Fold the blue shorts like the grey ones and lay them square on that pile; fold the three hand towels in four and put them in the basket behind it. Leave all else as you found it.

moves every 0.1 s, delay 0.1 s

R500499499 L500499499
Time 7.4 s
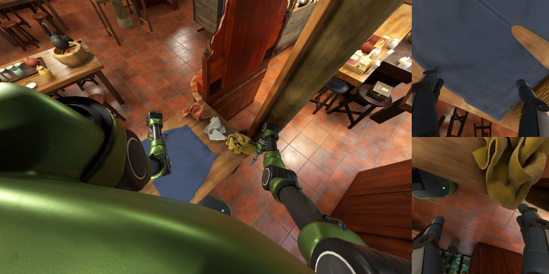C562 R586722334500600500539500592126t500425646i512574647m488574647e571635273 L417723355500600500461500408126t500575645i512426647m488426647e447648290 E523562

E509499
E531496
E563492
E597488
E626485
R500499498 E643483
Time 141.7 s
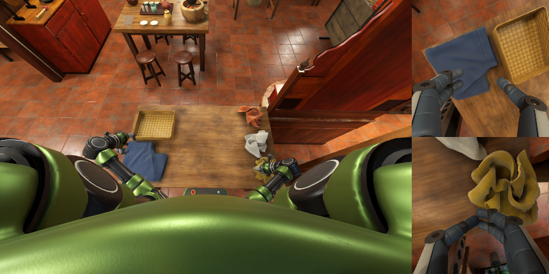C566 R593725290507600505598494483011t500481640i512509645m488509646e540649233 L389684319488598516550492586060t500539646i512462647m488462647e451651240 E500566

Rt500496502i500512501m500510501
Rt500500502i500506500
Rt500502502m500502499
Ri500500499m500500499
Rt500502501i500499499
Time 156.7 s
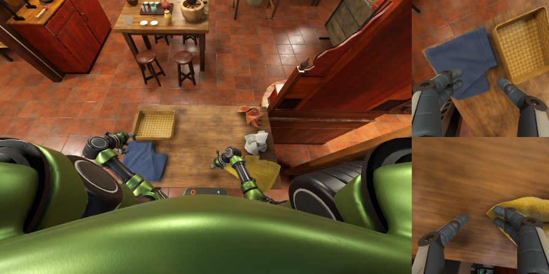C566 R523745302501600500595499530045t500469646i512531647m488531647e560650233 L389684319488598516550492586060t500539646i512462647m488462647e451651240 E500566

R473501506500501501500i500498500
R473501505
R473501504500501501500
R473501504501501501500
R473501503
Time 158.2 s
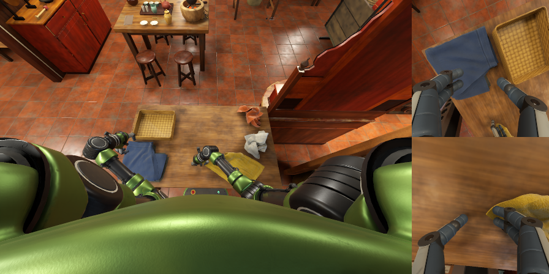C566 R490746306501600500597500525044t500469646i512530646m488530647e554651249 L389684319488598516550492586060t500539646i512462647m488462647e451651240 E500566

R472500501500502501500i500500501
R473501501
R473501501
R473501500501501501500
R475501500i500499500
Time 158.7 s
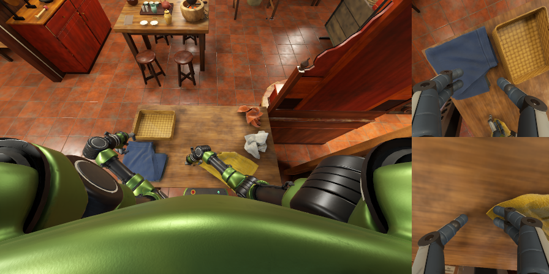C566 R479745307501600500597500523045t500469646i512531647m488531646e548650254 L389684319488598516550492586060t500539646i512462647m488462647e451651240 E500566

R479500500500501501500
R485501500
hold
hold
hold
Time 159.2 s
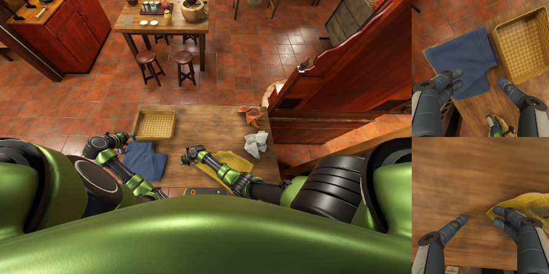C566 R472745307500600500598500522045t500469646i512531647m488531646e544650258 L389685319488598516550492586060t500539646i512462647m488462647e451651240 E500566

hold
R503491502500502501500t500497500i500501500m500501501
R507482504500503501500i500502500m500502501
R516469509501505501500i500502499
R525462512501506501500m500502500
R535462514500508500500i500501500m500501499
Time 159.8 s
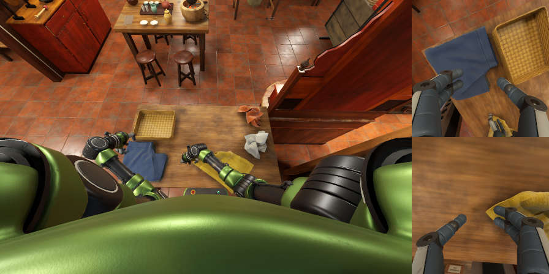C566 R474739309499600500598501519049t500466646i512532647m488532647e547650255 L389685319488598516550492586060t500539646i512462647m488462647e452651240 E500566

R542466516500510500500
R547471517500513500500
R549474518500515500500
R551476518500517499500
R552477517500517499500
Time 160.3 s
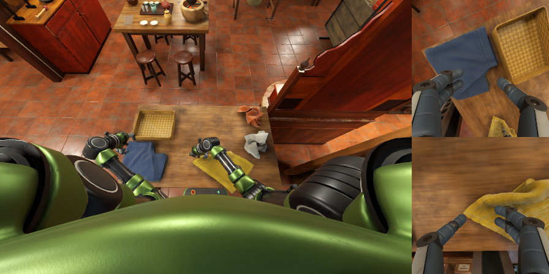C566 R491726316499600500600501502050t500466646i512533647m488533646e555651247 L389684319488598516550492586060t500539646i512462647m488462647e451651240 E500566

R553478516500516499500
R553478516501515499500
R554479515501515499500
R555481514500515499500
R555482513500514500500
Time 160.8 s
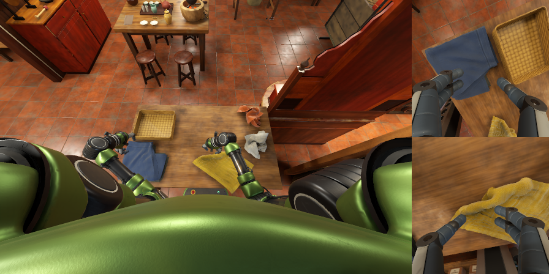C566 R513717323499600501598501479050t500466646i512533647m488533646e559651239 L389684319488598516550492586060t500539646i512462647m488462647e451651240 E500566

R555483512500514500500
R556483509500514499500
R557484508501514499500
R558485505501514498500
R558487503502514498500
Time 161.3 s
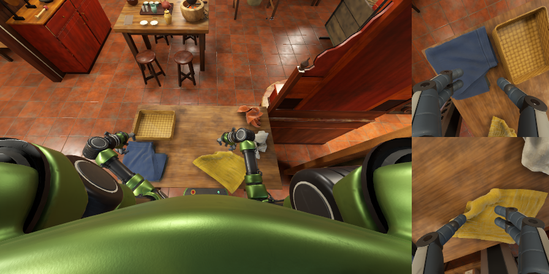C566 R536710328499600501592501460050t500466646i512533647m488533646e557651235 L389684319488598516550492586060t500539646i512462647m488462647e451651240 E500566

R558488501503514498500
R558489499503513498500
R559490498503513498500
R559491496503513498500
R559492495503513498500
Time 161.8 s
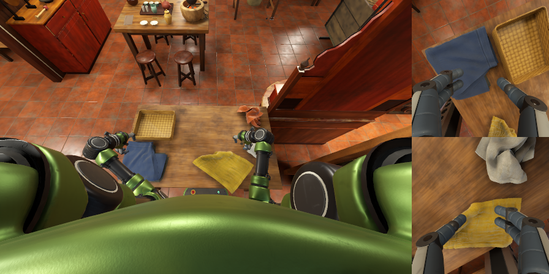C566 R562705329501600505581502442050t500466646i512533647m488533646e553650233 L389684319488598516550492586060t500539646i512462647m488462647e451651240 E500566

R559492494503513498500
R559493493503513498500
R559493493503513498500
R558493492503513498500
R558493492503513498500
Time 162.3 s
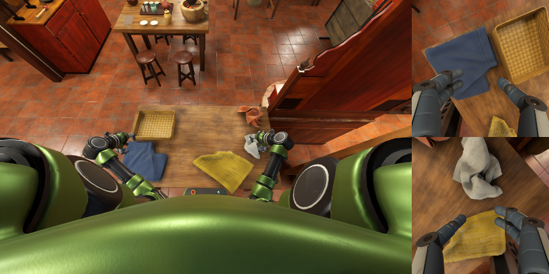C566 R584703327504600509570503429050t500466646i512533647m488533646e551650235 L389684319488598516550492586060t500539646i512462647m488462647e451651240 E500566

R558494492503513498500
R557494492502513498500
R549495492502511498500
R539495493501509498500
R523497495
